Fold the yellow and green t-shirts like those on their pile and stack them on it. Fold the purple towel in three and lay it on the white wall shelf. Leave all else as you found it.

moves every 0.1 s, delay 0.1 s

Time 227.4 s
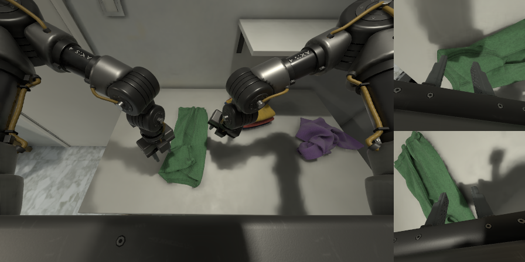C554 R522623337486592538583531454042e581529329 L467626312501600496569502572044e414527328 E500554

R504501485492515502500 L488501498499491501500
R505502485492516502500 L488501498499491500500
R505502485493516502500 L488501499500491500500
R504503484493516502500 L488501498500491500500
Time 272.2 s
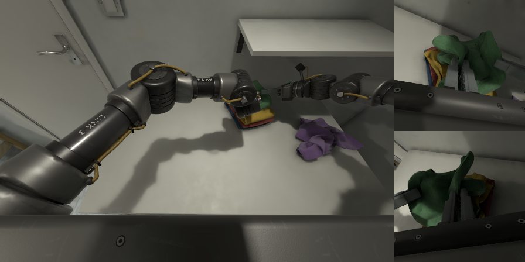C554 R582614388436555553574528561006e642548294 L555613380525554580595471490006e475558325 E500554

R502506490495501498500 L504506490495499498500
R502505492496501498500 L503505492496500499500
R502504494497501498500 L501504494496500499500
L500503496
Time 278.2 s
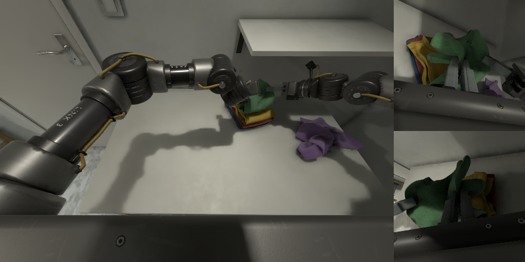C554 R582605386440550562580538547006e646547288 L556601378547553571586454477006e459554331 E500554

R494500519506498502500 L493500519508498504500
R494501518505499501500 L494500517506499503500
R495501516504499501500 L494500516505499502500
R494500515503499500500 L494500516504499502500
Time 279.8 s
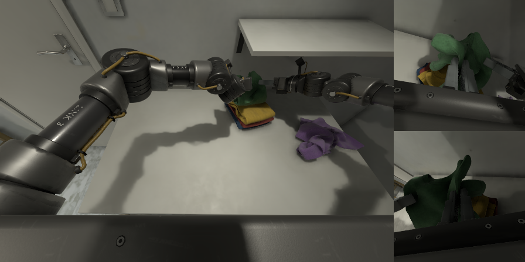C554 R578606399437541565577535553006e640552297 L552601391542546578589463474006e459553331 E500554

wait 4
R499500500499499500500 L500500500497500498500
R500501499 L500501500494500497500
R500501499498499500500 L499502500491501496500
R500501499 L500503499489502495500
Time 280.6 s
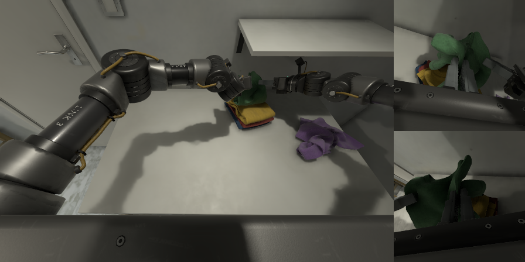C554 R578607399436543564577536553006e639552298 L552602391544550575588458477006e458554331 E500554

R500501499498499501500 L500502498487502494500
R500502499497499501500 L500503498486502493500
R500502499497499501500 L500503499486502493500
R500502499497499501500 L500504499486502493500
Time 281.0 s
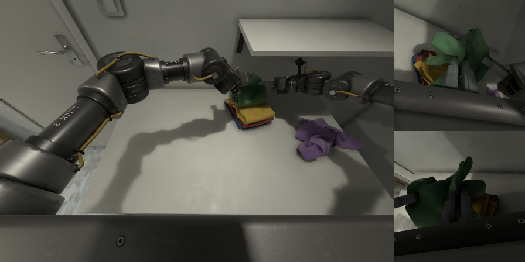C554 R578607399435544562576539553006e639552298 L552603390551559563583446484006e456556332 E500554

R500503498497499501500 L500503498486502494500
R500503498496500500500 L500504498486501494500
R501503497496500500500 L501505497486501494500
R501504495496500500500 L502507495487501494500
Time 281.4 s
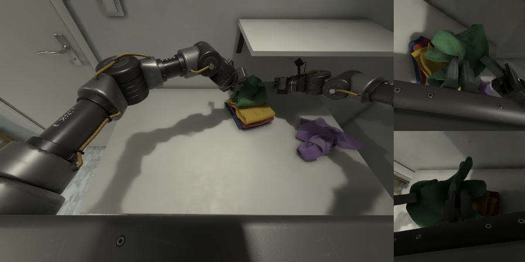C554 R578609398434547559575542551006e639551299 L552605390557566549577437494006e455557332 E500554

R502507492495500500500 L503509491487501494495
R503508488494500500500 L504511488487501495500
R505508486493500500500 L504512486489500496500
R505508485493500500500 L504510486492500497500
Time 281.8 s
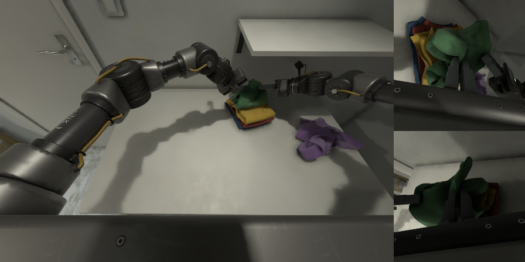C554 R580612393434551555575546547006e640551297 L554609385562569537573431505004e455561331 E500554

R505507486494500500500 L504509485495500498500
R504506486494500499500 L504508485497500499500
R504504485494501499500 L504507485498500500500
R504504485494502498500e504491494 L505507485498500501500
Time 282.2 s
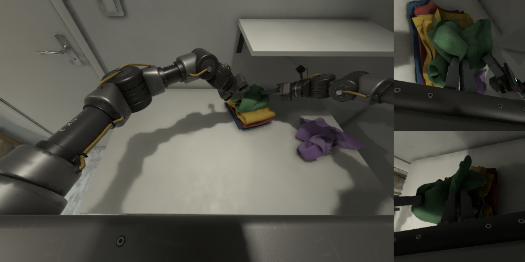C554 R582614388435556551576549542006e642549294 L556613379563570533572431509004e455564331 E500554

R504505485493501498500 L505506486
R504504486493500497500 L505506485499500502500
R505504485494500497500 L504506486500499502500
R505503486494500497500 L504505486501499502500
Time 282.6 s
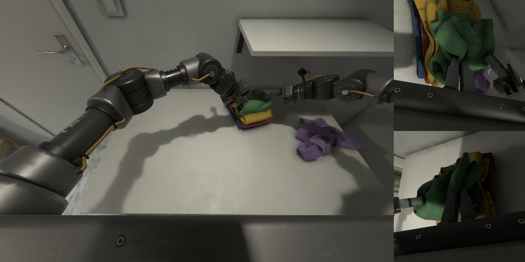C554 R583616382438563546578550537006e643546292 L558616373562572533573433510004e456565330 E500554

R504504487495500497500 L503504487502499502500
R502502490496500497500 L503502490501500502500
R501502494 L502502494
L500501498500500501500
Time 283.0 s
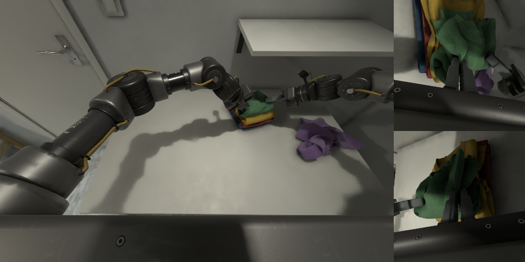C554 R585618378440568543580549534006e644544291 L559617369560573534575434509004e457566330 E500554

R500500500499500500500
hold
L500499500
hold
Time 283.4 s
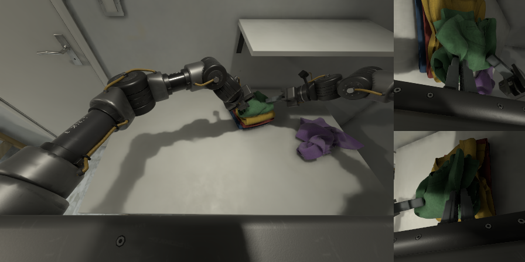C554 R585618377440568542580549534006e644544291 L559617369559573535575435509004e457566330 E500554

hold
R501496497502500500500 L501495498503500501500
R502491495505500500500 L502489495506500503500
R503487492507500499500 L503484491509499504500e505484501
R503485490507500499500 L504482489510499505500
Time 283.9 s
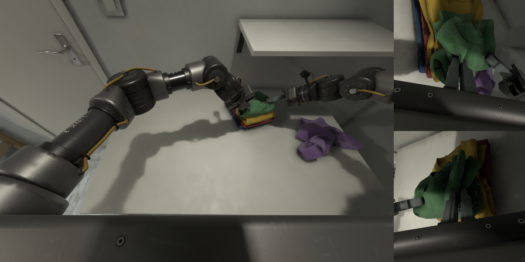C554 R585615376440566545580548536006e646544287 L559614368558572539577436505004e458563330 E500554

R503486488507499499500 L504482488511499505500
R503486486507499499500 L503483486510499506500
R502487479506498499500e514504473 L502485479510499506500
R501487471505496498500 L501487470510498506500
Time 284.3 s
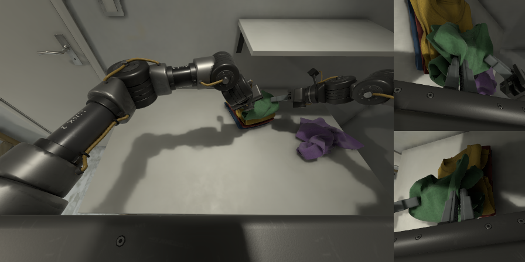C554 R587609369441562552581541542006e651544278 L561606361551569551582443496004e463556329 E500554

R501488464504495498500 L500489464510497507500
R499488462504496499500 L500489461509498507500e529477488
R497491468503497499500 L498492468507499506500e527472490
R494493476 L494496478506499506500e521472490
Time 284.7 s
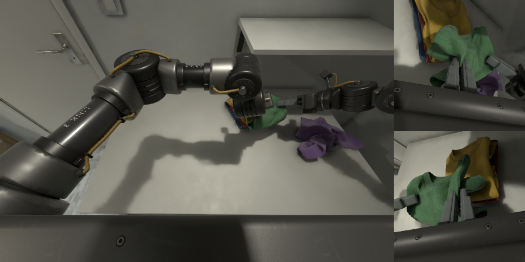C554 R586604357440561552579537548006e656545265 L561602348545566560586449491004e473548326 E500554

R486496486500499499500 L486499489504499505500e510475494
R477497493499500499500 L476500497503500505500e495474499
R466497499498500498500 L466500501502501504500e486470502
R459496502498500497500 L458500504502501504500e478466503
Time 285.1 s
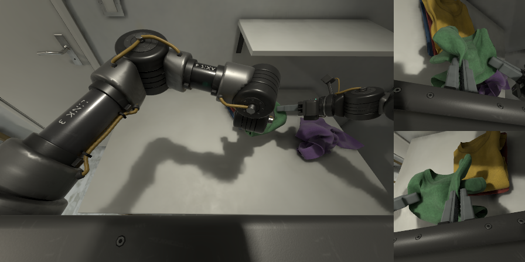C554 R580603351440562552579536549006e655544267 L554602344540565565589456489004e472537325 E500554

R453497504498501497500 L452500506502501504500e472464503
R451498505499501497500 L449500508502501503500e466473505
R450499506499501497500 L449500510502501503500e459486508
R451499507499502497500 L450500511501501503500e455495509
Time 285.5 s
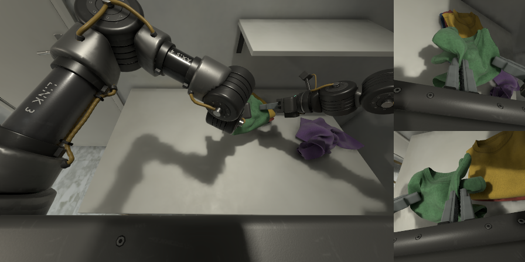C554 R561602353444565551581534547006e647538285 L534602347539564566590460486004e458527328 E500554

R454500507499502497500 L453501510501502503500e454499508
R458502506500502498500 L457503510501502502500e453503507
R459507506500503498500 L458508510500502502500e446513507
R458512507499505498500 L457513511499503501500e436526506
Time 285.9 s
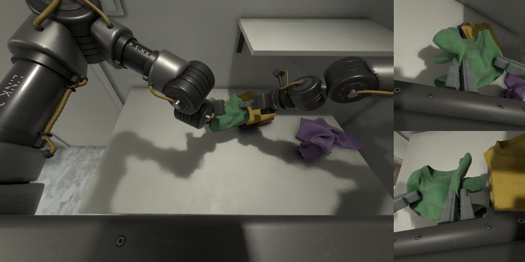C554 R542603356448568551584531544006e632533303 L516602351538564566591463483004e438528331 E500554

R457517508499506498500 L456518511499504501500
R459521507499506499500 L458521511499504501500
R467522503499505499500 L467522508498504500500
R478523500499505499500 L478523504497503500500
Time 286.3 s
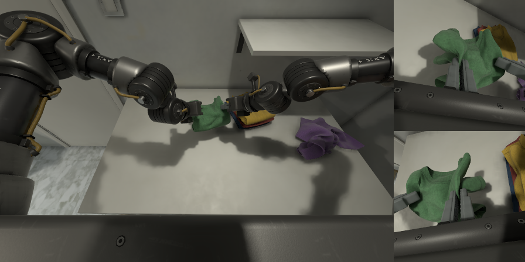C554 R526610359453570554588530537006e614535318 L499610356540566563591464479004e413542330 E500554

R489523495498504499500 L488523498497502500500
R495523490497502500500 L495523493497501501500
R497524485496501499500 L497524487496501500500
R497524482496501499500 L498524483496500500500
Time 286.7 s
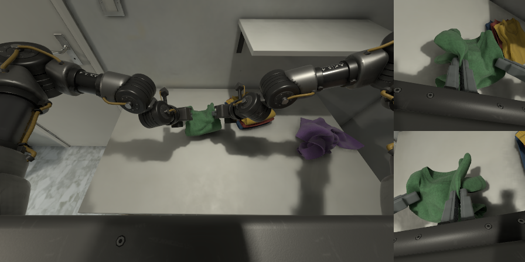C554 R520620357456572554590530532006e607540323 L493620355542569559591463479004e405551329 E500554

R497522482496500499500 L496523481496500500500
R499520482496500499500 L497520480496500500500
R501518481496500499500 L500517481497500500500e505508501
R502517480497500499500 L502517481497500501500e510507503
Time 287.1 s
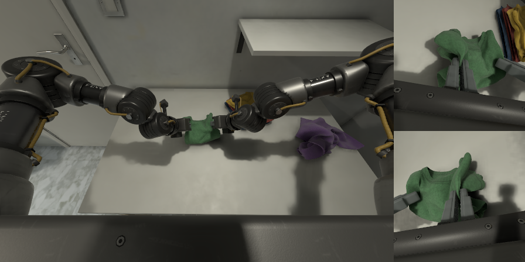C554 R519629350458576550590531530006e605546324 L492629347542572555590462481004e405557329 E500554

R503515482497500499500 L503515482497499501500
R503514484 L503514483
R502512486499500500500 L502512485499500501500
R501511487 L501511487
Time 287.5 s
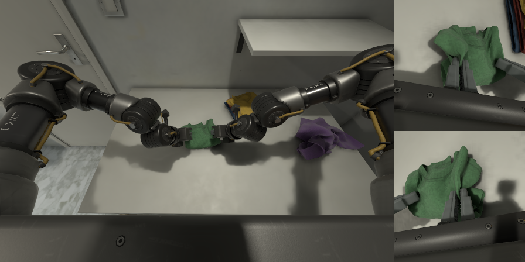C554 R520635342458578547590531529006e605551324 L493635340541574553591462483004e410561330 E500554

R501509488e499507501 L501509489
R501508489 L501509490
R501507492 L501508491
R501506494 L500506494
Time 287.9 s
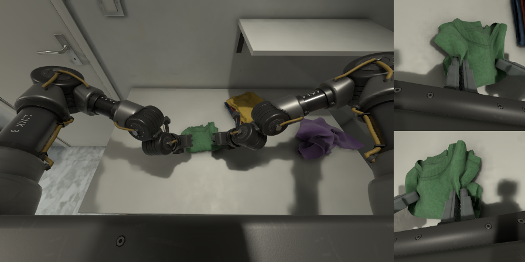C554 R521638338458578547590531529006e605554324 L494638336541574553591462483004e412564330 E500554

L500505496
R500503498
hold
hold
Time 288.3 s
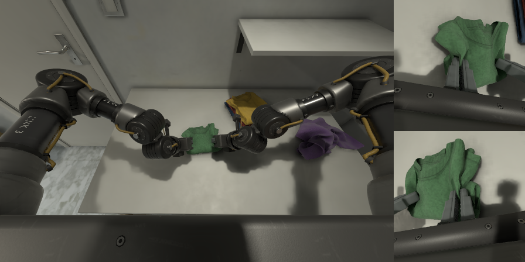C554 R521639337458577547590532529006e606555324 L494639335541574553591462483004e412565330 E500554

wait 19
R502502500499500499503 L498502500499500501510
R503501500499500499516 L497501499499499502518
R504499500500501498500 L496500499499498503500
R505497501500501498512 L496498500499498503514
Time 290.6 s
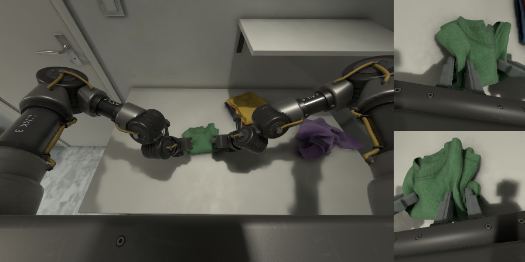C554 R522639337459578547591531528022e605554324 L493638334539575553592463485022e415562331 E500554

R506496501500501498500 L495497500499498504500
R507497501500501498505 L493497500499498504505
R508498501500502497500 L492498500500498504500
R510499502 L490499500500498504500
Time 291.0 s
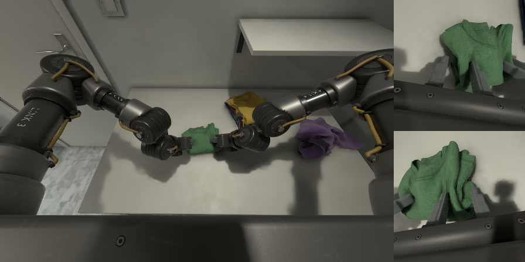C554 R525638337463579548592527526039e604550325 L490637334533577554594468488039e421556333 E500554

R513499503500502497500 L486500500499498504500
R517500503499502497503 L483500501498497504504
R516500505499502496500 L482500502498497504500
R514499508498502496500 L484499504498497504500
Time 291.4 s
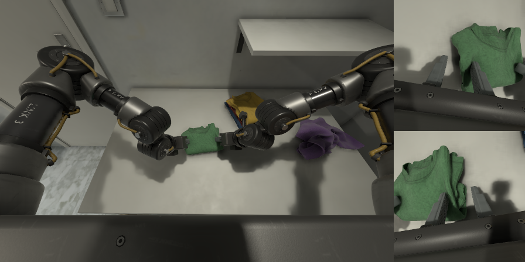C554 R530637338467581548594524524042e607548324 L484637334528580553596472491043e421552333 E500554

R510495511497502496500 L486495507496497505500
R508491512496502495500 L489491510495497505500
R505488512496502495500 L493488512495497505500
R503488512496503495500e486474502 L496488512494497505500e499476499
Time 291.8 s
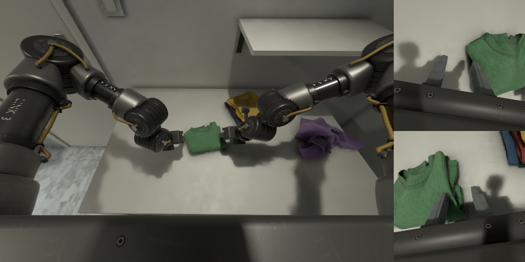C554 R534634343473585545596519520042e604540324 L479634338520585549598479497043e419545332 E500554

R501489513495503496500e486476502 L499488512494497504500
R498490512495502496500 L501490512495498504500
R496491511496501496500 L501492511495498504500
R496493508497501497500 L501494509496499503500
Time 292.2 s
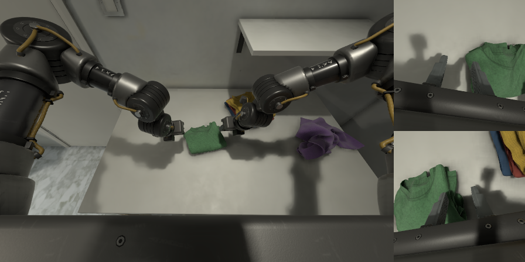C554 R534630348479589540597515516042e598531325 L479630343513589543599484502043e420538332 E500554

R498496505 L501496506
hold
hold
hold
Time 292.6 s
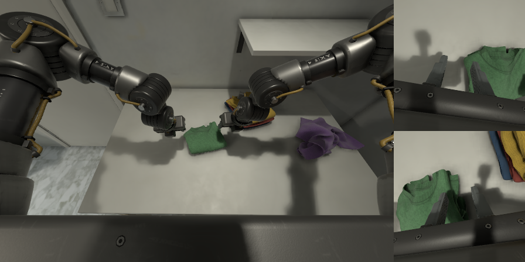C554 R533629349481590539598514515042e597530325 L479629344512590542599486502043e420537332 E500554

R495503504496495499504 L507503499496495499504
R490507508493491498507 L514506497493491498507
R487510511491488498500 L520509497491488497500
R487511511491488499500 L520511498491489497500
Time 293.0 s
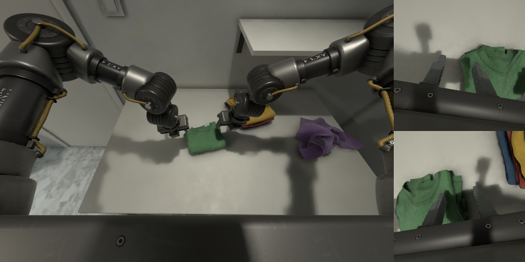C554 R530632352479593529596514524049e595532326 L484631344510593535598484514050e425539333 E500554

R489513508494492499500 L516514499494492498500
R492515503497496499500 L510515499
R494516499 L506516500499499500500
R496516499 L504516501
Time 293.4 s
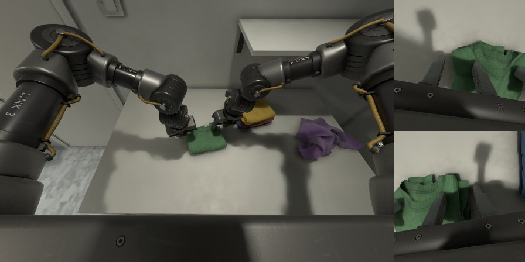C554 R526638354478595522594514531049e592536328 L489637343509595531596483522050e430544333 E500554

R497514499 L503514501
R498510499 L502511500
R499507499 L501507500
R500506499 L501505500
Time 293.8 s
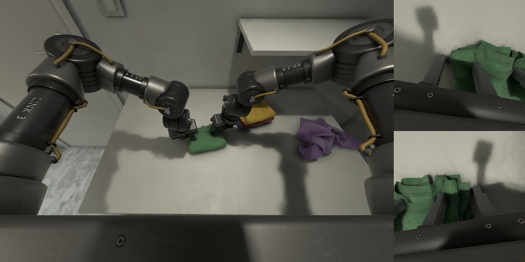C554 R525642354478595522594515531049e590540329 L490642344509595530596484522050e431548334 E500554

hold
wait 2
R500503500
R500503500500500500495 L500502500500500500495
R499503500 L501502501500500499500
